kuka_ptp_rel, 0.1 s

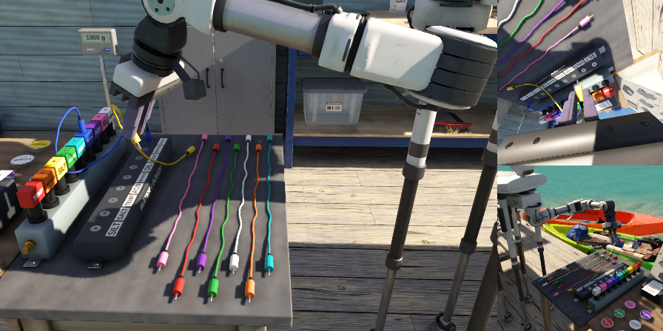R joints -56 97 78 89 -100 -77 6, 851 39 218, 33 -28 -90, 66 75 0, 12. Torso joints 627. Base. Camera 862 699 479, -26 -85 -46, -95 30 -1

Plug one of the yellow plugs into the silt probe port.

PTP_REL {A1 1.11, A2 -0.52, A3 -0.03, A4 0.81, A5 3.76, A6 4.18, A7 -5.68}
GRIP(0.5)
